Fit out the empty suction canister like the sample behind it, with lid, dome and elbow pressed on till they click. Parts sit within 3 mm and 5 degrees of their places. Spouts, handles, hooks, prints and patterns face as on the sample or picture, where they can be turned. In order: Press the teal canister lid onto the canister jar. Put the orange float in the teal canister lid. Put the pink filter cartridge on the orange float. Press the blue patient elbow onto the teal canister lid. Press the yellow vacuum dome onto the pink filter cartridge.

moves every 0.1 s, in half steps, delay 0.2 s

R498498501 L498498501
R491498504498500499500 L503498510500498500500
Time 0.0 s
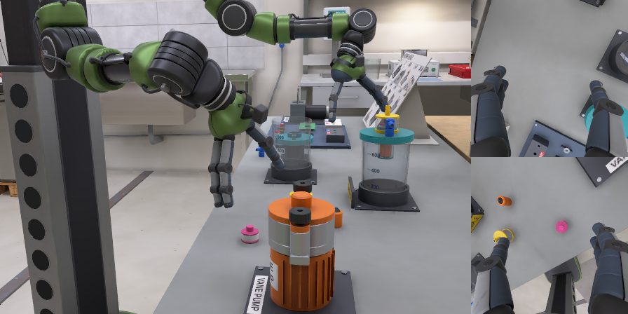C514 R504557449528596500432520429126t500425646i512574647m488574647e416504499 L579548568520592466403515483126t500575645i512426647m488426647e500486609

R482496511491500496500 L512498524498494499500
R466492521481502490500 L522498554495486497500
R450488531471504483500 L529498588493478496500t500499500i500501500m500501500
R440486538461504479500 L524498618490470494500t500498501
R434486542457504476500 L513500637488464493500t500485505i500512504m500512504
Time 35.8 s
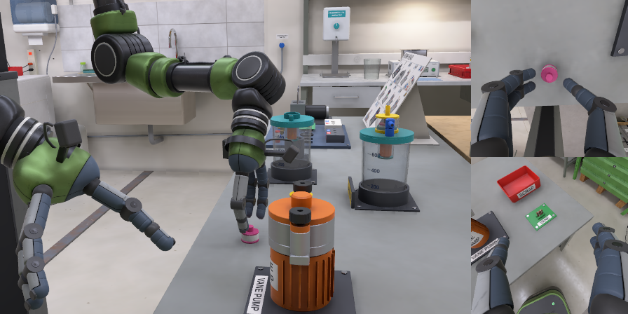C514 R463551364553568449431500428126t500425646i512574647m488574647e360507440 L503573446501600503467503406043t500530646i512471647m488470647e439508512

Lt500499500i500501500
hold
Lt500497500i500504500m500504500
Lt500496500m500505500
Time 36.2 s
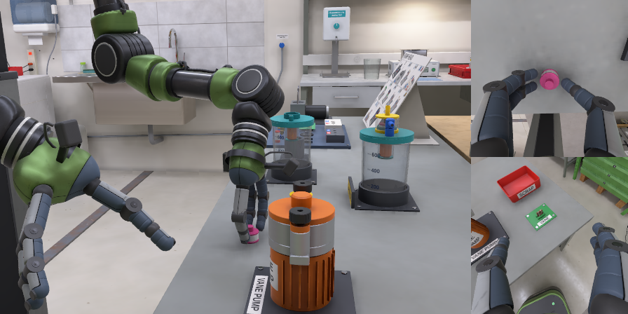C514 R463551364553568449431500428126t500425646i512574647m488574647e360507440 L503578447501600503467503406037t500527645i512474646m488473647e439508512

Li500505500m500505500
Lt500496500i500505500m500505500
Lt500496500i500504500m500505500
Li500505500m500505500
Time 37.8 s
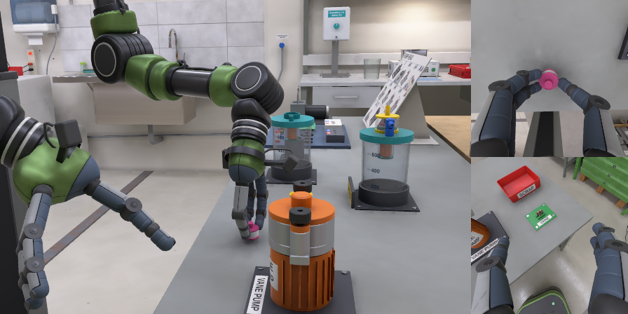C514 R463551364553568449431500428126t500425646i512574647m488574647e360507440 L503575447501600503468503405024t500521645i512480646m488481646e438508513

L526430592500476500500
L534432615500470500500
L537432627500466500500t500494498i500505499
L538434631500464500500m500505499
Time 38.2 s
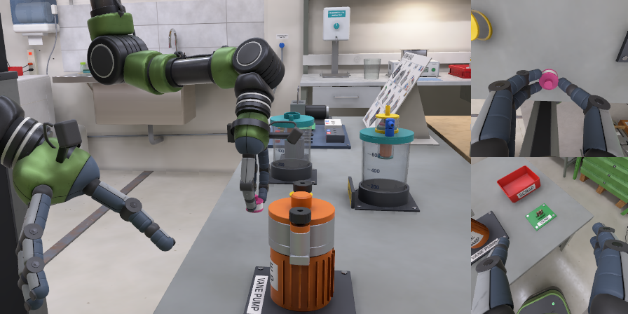C514 R463551364553568449431500428126t500425646i512574647m488574647e360507440 L506564458501600503479503402024t500521645i512480646m488481646e435509517

L538434631500462500500t500493497i500506498m500506498
L539436633500462500500t500493498
L539436633500460500500t500493498i500507498
L539438635500460500500
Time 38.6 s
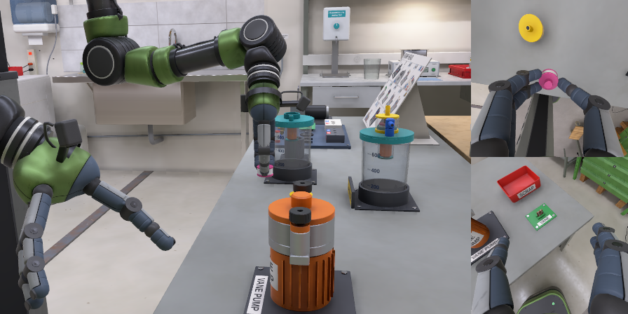C514 R463551364553568449431500428126t500425646i512574647m488574647e360507440 L512555475500600502496502400023t500521645i512480646m488481646e432509521

L541438634500460500500
L541440634500460500500
L541440634500460500500
L539440635502460499500
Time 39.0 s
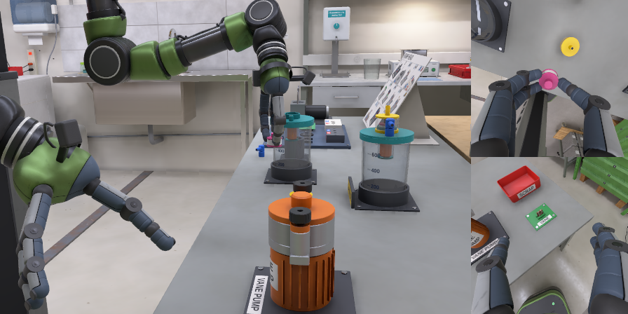C514 R463551364553568449431500428126t500425646i512574647m488574647e360507440 L518546495500600501517501401023t500521645i512480646m488482646e431509523

L539442635502462499500
L541442634502462499500
L539444635500464500500
L538448629500468500500
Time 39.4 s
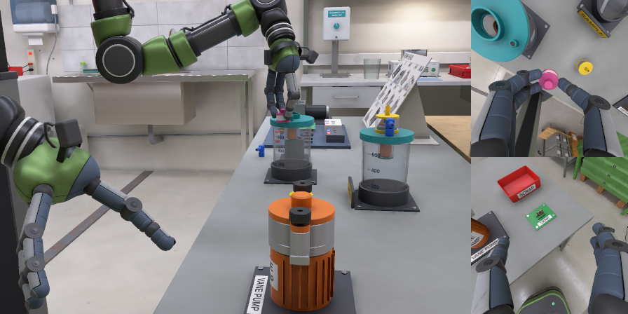C514 R464551364553568449431500428126t500425646i512574647m488574647e360507440 L525536518499600501540501408023t500521645i512480646m488482646e437509526

L533458620500472500500
L526486590502478499500
L516516560502484499500
L508536529502490499500
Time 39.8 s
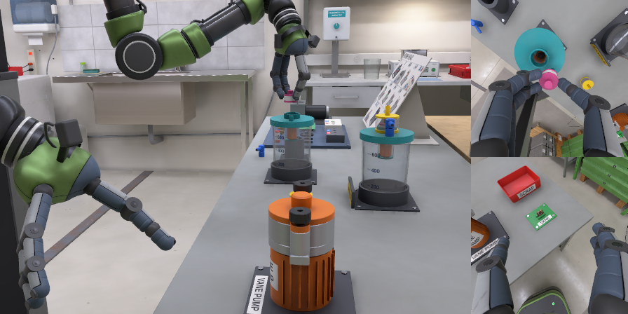C514 R464551364553568449431500428126t500425646i512574647m488574647e360507440 L531530537499600500554501416023t500521645i512480646m488482646e445507530

L501538512500494500500
L499526502500496500500
hold
hold
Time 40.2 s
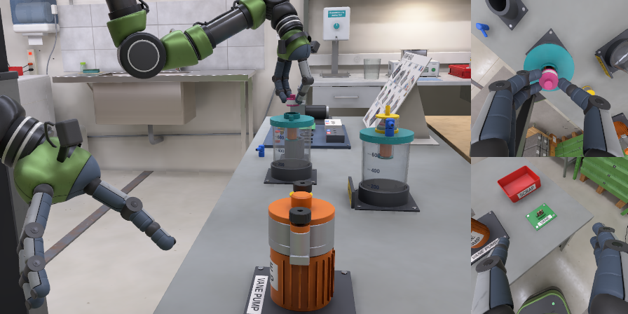C514 R464551364553568449431500428126t500425646i512574647m488574647e360507440 L532535540499600500558501418023t500521645i512480646m488482646e444507531

L498502499
hold
hold
hold
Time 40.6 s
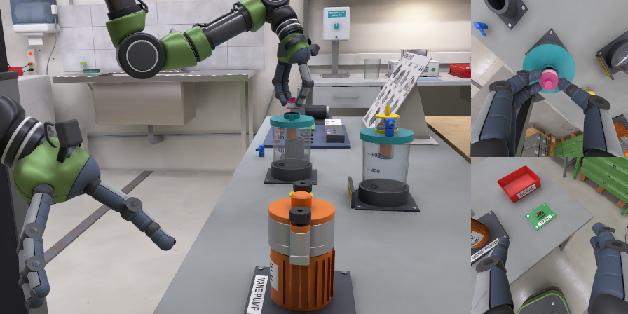C514 R464551364553568449431500428126t500425646i512574647m488574647e360507440 L532536540499600500558501419023t500521645i512480646m488482646e444507531

hold
L496498499
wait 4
L496502499
L496506499501500502500
L496510499
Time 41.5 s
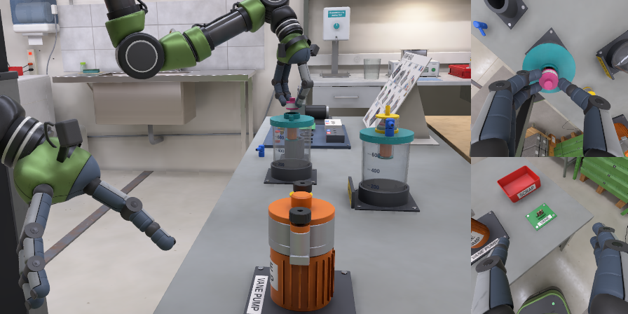C514 R464551364553568449431500428126t500425646i512574647m488574647e360507440 L532536540499600501558501419023t500521645i512480646m488482646e444507531

L496512499
L496512499
L496512499
L498512501
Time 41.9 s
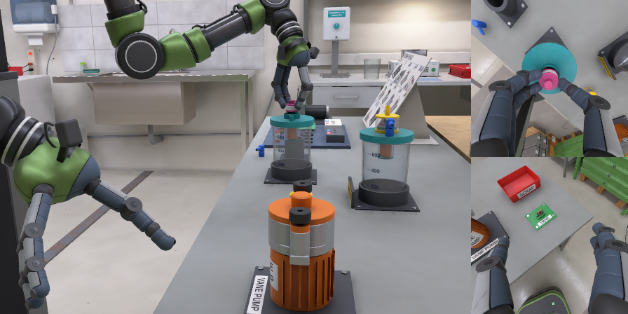C514 R464551364553568449431500428126t500425646i512574647m488574647e360507440 L532538540498600501558502419023t500521645i512480646m488482646e443507530

L498512501
hold
hold
hold
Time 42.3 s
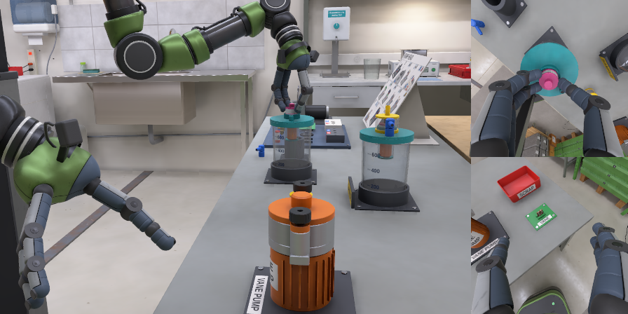C514 R464551364553568449431500428126t500425646i512574647m488574647e360507440 L532539540498600501558502418023t500521645i512480646m488482646e443507530

hold
Lt500496499i500503499m500503499
Lt500499500i500500501m500500501
Lt500502500i500498500m500498500
Lt500503500i500497500m500497500
Lt500504500i500496500m500496500
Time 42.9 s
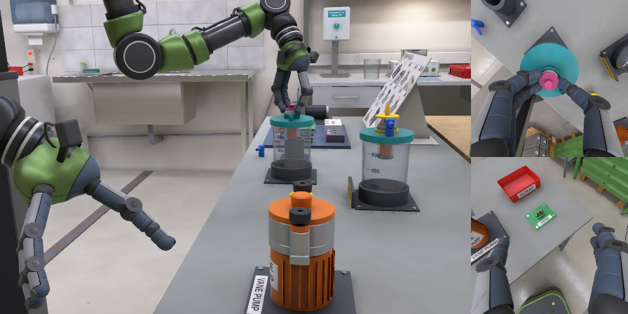C514 R464551364553568449431500428126t500425646i512574647m488574647e360507440 L532540540498600501558502419025t500522645i512480647m488481647e443507530

L498500501t500506500i500493500m500492500
hold
Lt500504500m500494500
hold
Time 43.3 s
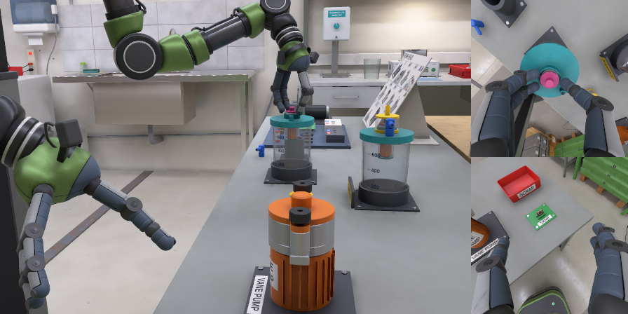C514 R464551364553568449431500428126t500425646i512574647m488574647e360507440 L532540540498600501558502419037t500528645i512474647m488474647e443507530

Li500499500
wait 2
L498484499
L496468501500498500500
L494448516
L487438538500496500500t500497500i500504500m500504500
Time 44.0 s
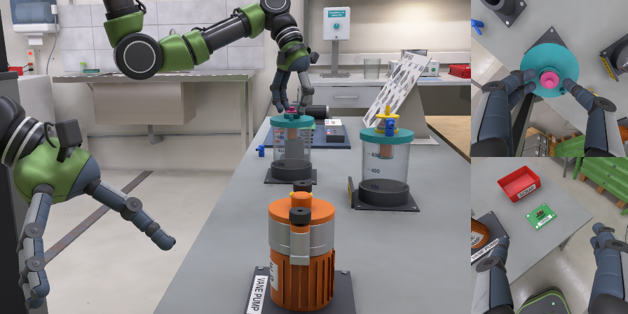C514 R464551364553568449431500428126t500425646i512574647m488574647e360507440 L532540540498600501558502419041t500530645i512472647m488471647e443507530

L477452572501494502500t500498500i500502500m500502500
L468474601502492501500t500495499i500504499m500505499
L462490624502492501500t500499500i500500501m500501500
L459496635502490501500t500497500i500503500m500503500
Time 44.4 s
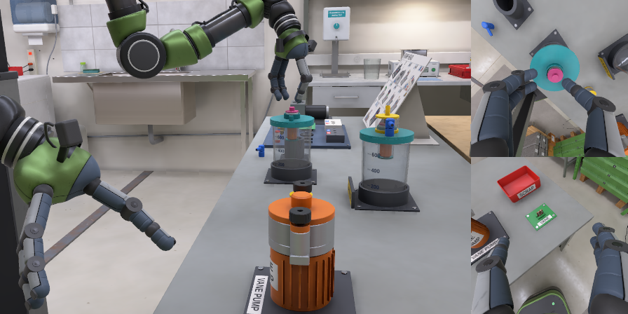C514 R464551364553568449431500428126t500425646i512574647m488574647e360507440 L530532544498600501559502420037t500528645i512474647m488473647e445507532

L459508637502490501500
L460524632502490501500i500502499
L463554621502490501500t500495499i500504499m500504499
L466582606504490501500t500499500i500501500m500501500
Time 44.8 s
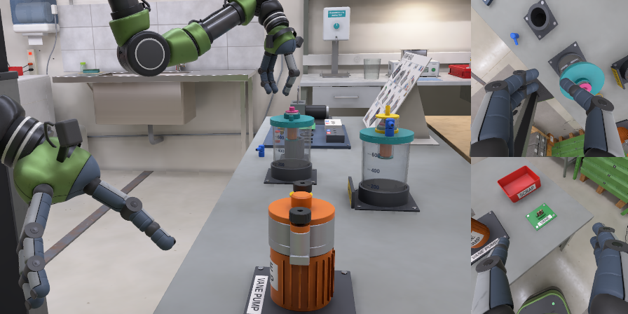C514 R464551364553568449431500428126t500425646i512574647m488574647e360507440 L524531566497600501564503423032t500525645i512476647m488476646e445506538

L470604590504490501500t500497499i500503499m500503499
L473616577504490501500t500502501i500499501m500499501
L476620566504490499500
L480614557502492499500
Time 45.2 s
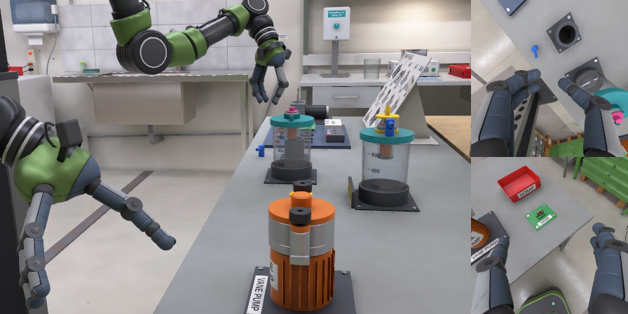C514 R464551364553568449431500428126t500425646i512574647m488574647e361507440 L520544583496600502568504427027t500522644i512478646m488478646e444506542

L484594541502494499500
L487568530502496499500
L492540517
hold
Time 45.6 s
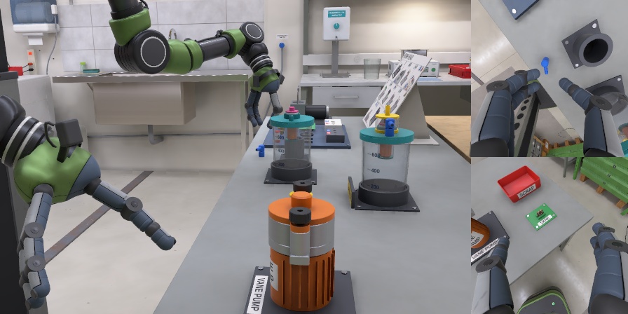C514 R464551364553568449431500428126t500425646i512574647m488574647e361507440 L517559591496600503571505429030t500524645i512477647m488477647e443505543

hold
hold
hold
L496510501
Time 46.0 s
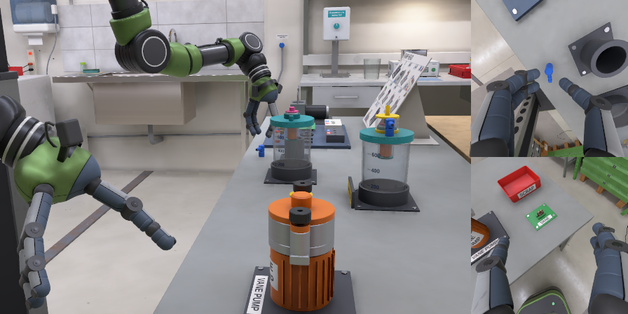C514 R464551364553568449431500428126t500425646i512574647m488574647e360507440 L516564593496600503571505430030t500524645i512477647m488477647e443505544

L496524501
L497542503
L497554503502502499500t500497500i500503500m500503500
L497550503t500497499i500503499m500503499
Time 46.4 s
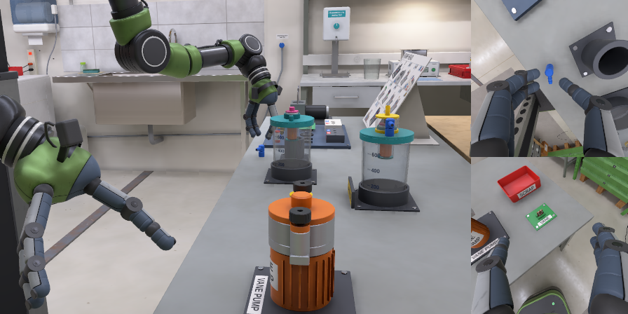C514 R464551364553568449431500428126t500425646i512574647m488574647e360507440 L516567593496600503571505430030t500524645i512477647m488477647e444505544

L496542501t500498500i500503500
Lt500497499i500503499m500503499
L496512499t500501500i500499500m500499500
Lt500500501i500499500m500500501
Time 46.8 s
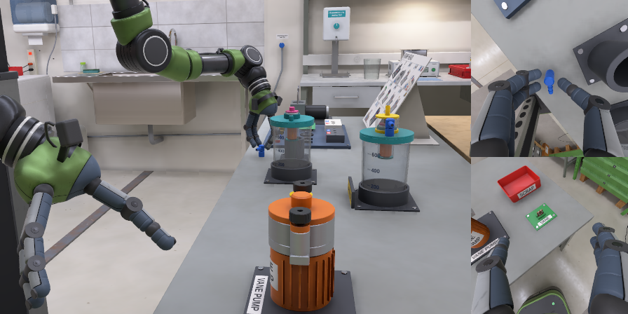C514 R464551364553568449431500428126t500425646i512574647m488574647e360507440 L516575594496600504571506429024t500521645i512480647m488480646e444505545

Lt500497501i500503501m500503501
Li500504500m500504500
Lt500495500i500505500m500506500
Lt500494500i500506500m500506500
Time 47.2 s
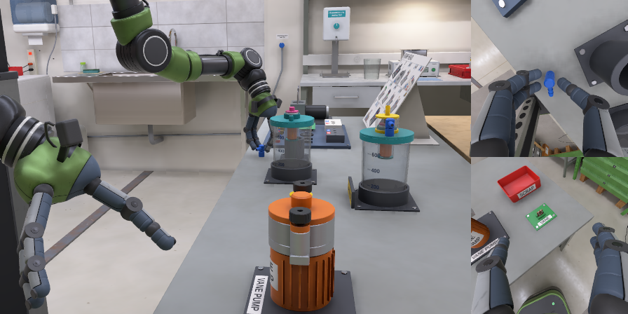C514 R464551364553568449431500428126t500425646i512574647m488574647e360507440 L516575594496600504571506429023t500520646i512480647m488481647e444505545

Lt500494500i500505500m500505500
Lt500494500i500505500m500506500
Lt500494500i500506500m500506500
Lt500498499i500501499m500502499
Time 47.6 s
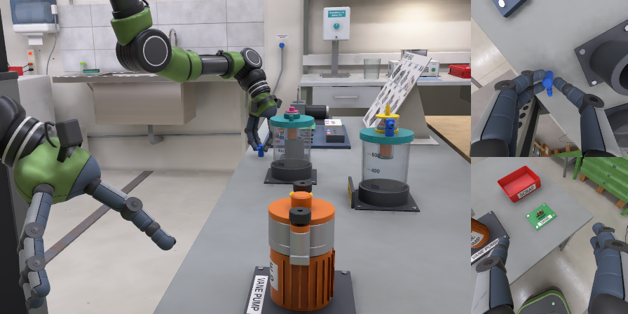C514 R464551364553568449431500428126t500425646i512574647m488574647e360507440 L516575594496600504571506429010t500514646i512487647m488487647e444505545

Lt500495497i500503498m500503498
Lt500492496i500505497m500506497
Lt500490496i500507497m500507497
Lt500491497
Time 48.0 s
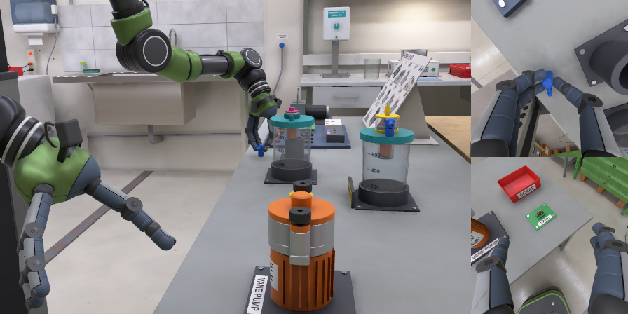C514 R464551364553568449431500428126t500425646i512574647m488574647e360507440 L516575594496600504571506429008t500513646i512487647m488488647e444505545

Lt500492497
hold
hold
L498484501
L498466501
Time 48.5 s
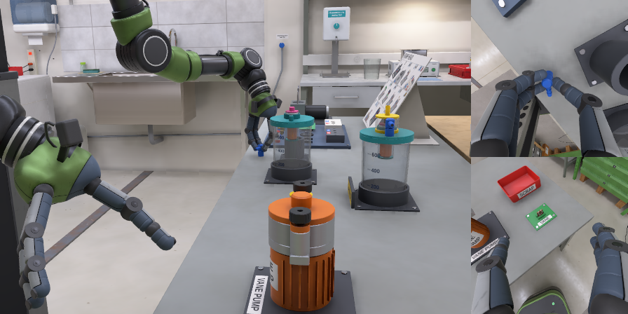C514 R464551364553568449431500428126t500425646i512574647m488574647e360507440 L516575594496600504571506429007t500511645i512488646m488488647e444505545

L499434502
L498406501
L502388483
L507384455
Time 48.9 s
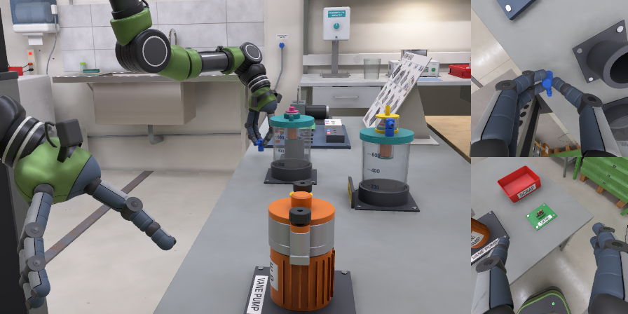C514 R464551364553568449431500428126t500425646i512574647m488574647e360507440 L516570594496600504571506429007t500511645i512488646m488488647e444505544

L515392424
L519402400
L524414384501498502500
L526420376501496504500
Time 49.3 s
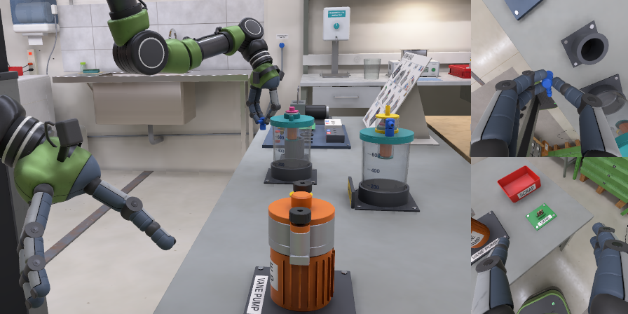C514 R464551364553568449431500428126t500425646i512574647m488574647e360507440 L518553587496600505571506429007t500511645i512488646m488488647e443506542

L527428371504490509500
L528432371507482513500
L530436368507474513500
L530438368508466508500
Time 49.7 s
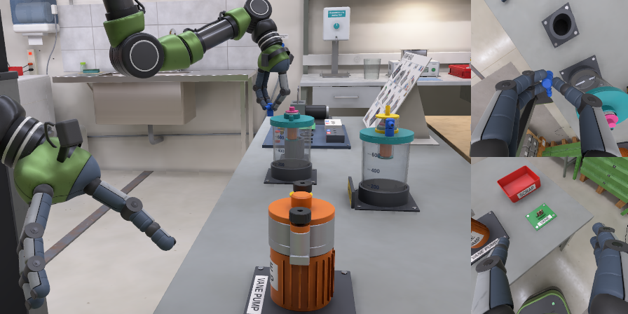C514 R464551364553568449431500428126t500425646i512574647m488574647e360507440 L523540566492599507573510433007t500511645i512488646m488488647e442507535

L529438366505462503500
L528440369503460497500
L525446374498462492500
L522458387495466489500
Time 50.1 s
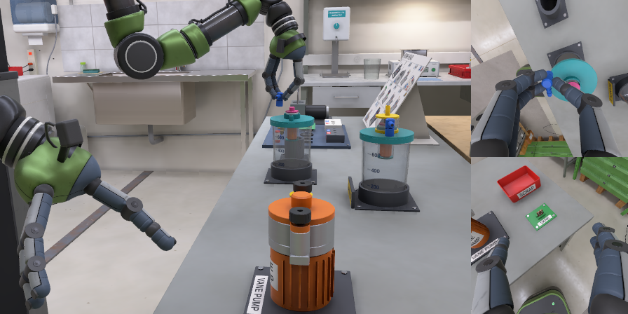C514 R464551364553568449431500428126t500425646i512574647m488574647e360507440 L528531546487599509584516448007t500511645i512488646m488488647e443507530

L515490415493474487500
L509522448491480490500
L502538477
L500540492495492495500
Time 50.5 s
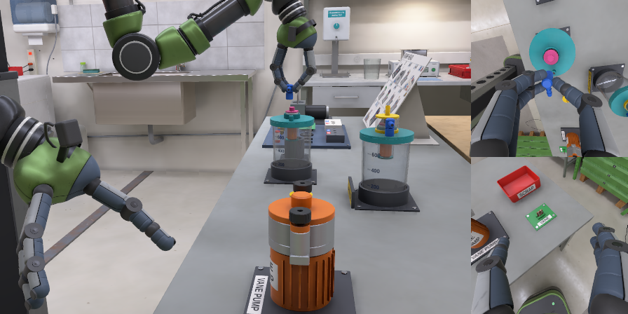C514 R464551364553568449431500428126t500425646i512574647m488574647e360507440 L531527531492600505592510461007t500511645i512488646m488488647e442508526

L498526499
Lm500508497
hold
hold
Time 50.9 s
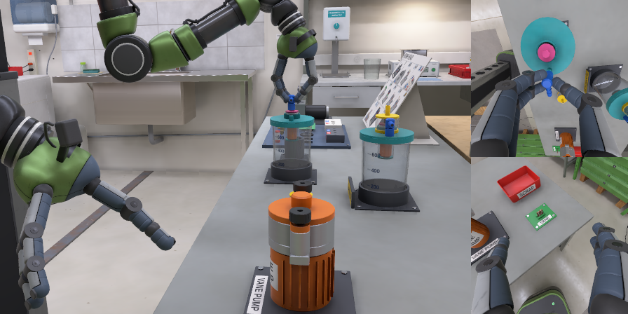C514 R463551364553568449431500428126t500425646i512574647m488574647e360507440 L531532530493600502593507464007t500511645i512488646m488488647e439508526

hold
L498500501
L496502501
L496506501
L496508499
L496508499
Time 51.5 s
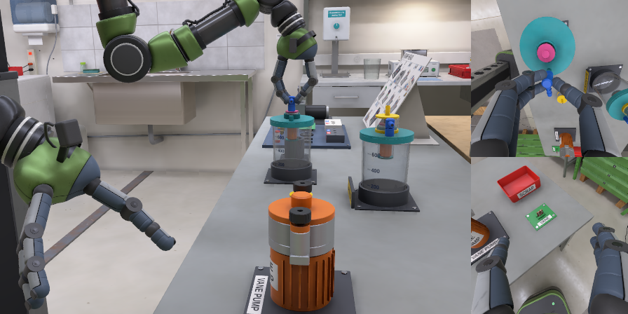C514 R464551364553568449431500428126t500425646i512574647m488574647e360507440 L531533530493600502593507464007t500512645i512488646m488488647e439508526

L498508499
L498510501
L498510501
L498512501
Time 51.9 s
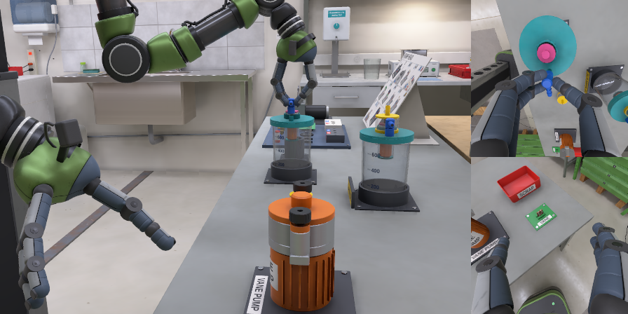C514 R464551364553568449431500428126t500425646i512574647m488574647e360507440 L531534530493600502593507464007t500512645i512488646m488488647e438508526

L498510501499502498500
L498510501
hold
L498504501500500500500
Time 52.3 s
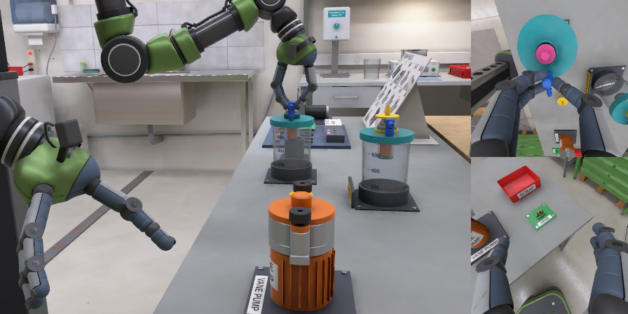C514 R464551364553568449431500428126t500425646i512574647m488574647e360507440 L531536530493600502593507464007t500512645i512488646m488488647e437509526

hold
hold
hold
L498504499t500490496i500509497m500510496
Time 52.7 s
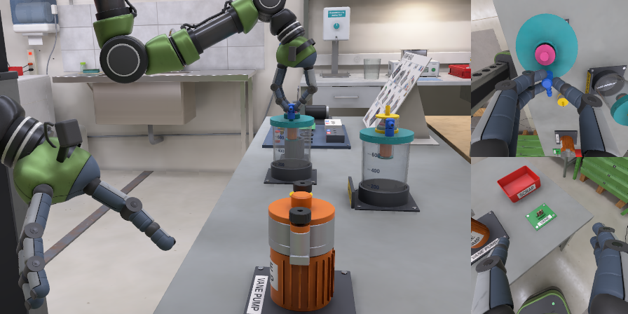C514 R464551364553568449431500428126t500425646i512574647m488574647e360507440 L531537530494600502593507464007t500512645i512488646m488488647e437509526

L496508499t500482491i500515494m500517492
L496508499t500476486i500520491m500522489
Lt500475486
L498502501i500519491
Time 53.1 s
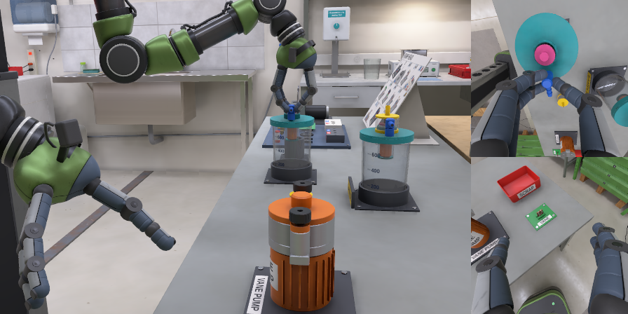C514 R464551364553568449431500428126t500425646i512574647m488574647e360507440 L531538530494600502593507464005t500511645i512489646m488489646e437509526

Lt500477487m500522489
hold
hold
L498500501500502500500
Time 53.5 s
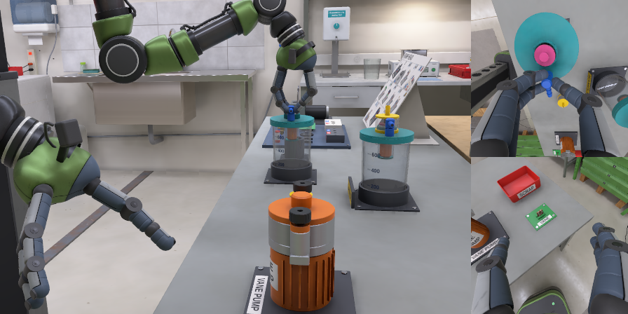C514 R464551364553568449431500428126t500425646i512574647m488574647e360507440 L531538530494600502593507464004t500510644i512489646m488489646e437509526

L498500501500504500500
L498506501
L498512501
L496518501
L496524501
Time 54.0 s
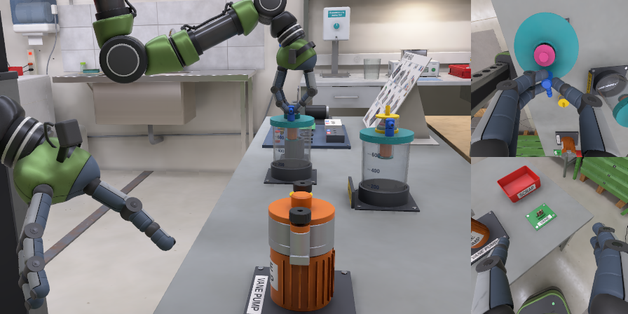C514 R464551364553568449431500428126t500425646i512574647m488574647e360507440 L531539530494600502592507462004t500510644i512490646m488489646e437509526

L496530501
L496536501t500476487m500520491
hold
hold
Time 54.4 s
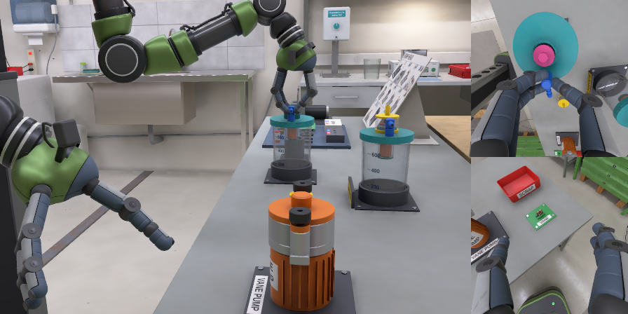C514 R463551364553568449431500428126t500425646i512574647m488574647e361507440 L531539530494600502592506462003t500510644i512490645m488489646e437509526

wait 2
L497522503
L497512503t500482491i500514494m500516494
L497506503t500494497i500505498m500506498
L497500503t500501500i500499500m500499500
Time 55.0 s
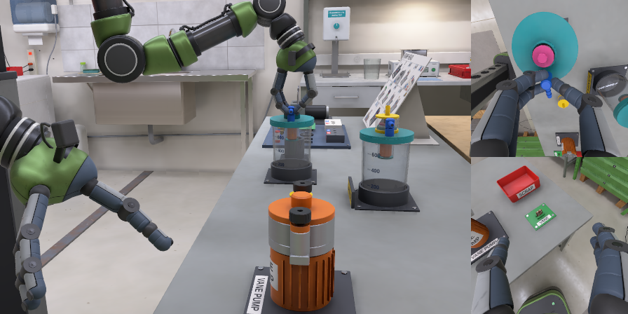C514 R463551364553568449431500428126t500425646i512574647m488574647e360507440 L531539530495600503592506462003t500509643i512490645m488488645e437509526

L496496501t500502500i500498500m500498500
L496494501t500503500i500497500m500497500
Lt500504500i500496500m500496500
Lt500510501i500490501m500492500
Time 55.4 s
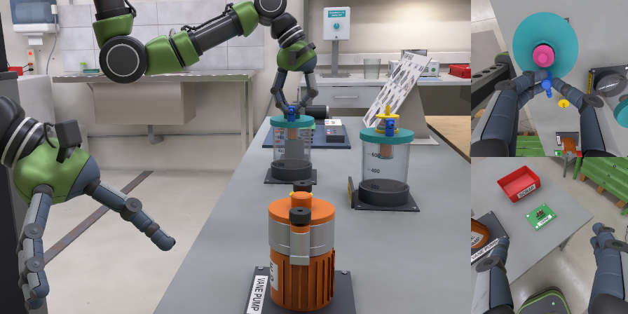C514 R464551364553568449431500428126t500425646i512574647m488574647e360507440 L531539530494600502592507462007t500512644i512488645m488487646e437509526

Li500489501m500491500
Lt500507501i500492501m500494501
Li500497501m500498501
hold
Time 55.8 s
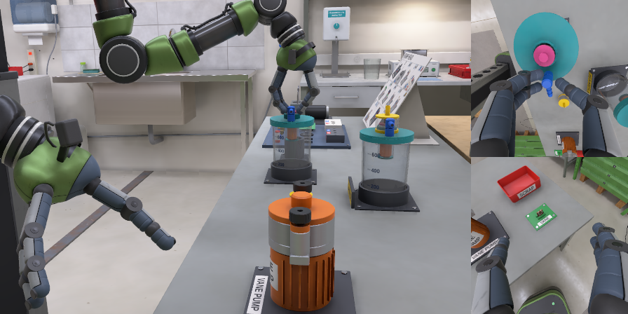C514 R464551364553568449431500428126t500425646i512574647m488574647e360507440 L531539530494600502592507462022t500519644i512480646m488480646e437509526

Lt500501501i500501500
hold
L498490501501504498500
L498476501503508495500
L496458491504516491500
L493442473507526486500
